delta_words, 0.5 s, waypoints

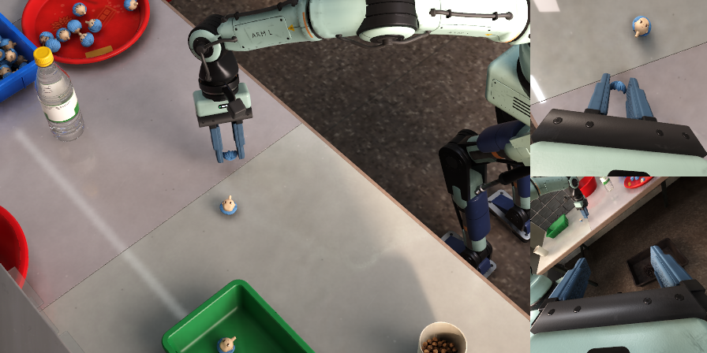R 378 1082 1524, -76 41 -50, -40 32 86, 94. L -100 1292 934, 8 92 -38, -98 0 -21, 28. Camera 1333, -2 83 56, 100 3 0

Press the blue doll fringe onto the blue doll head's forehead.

R right 0 L left 1 up 24 near 72 tipaway 5 cw 16 tipright 2 close 5
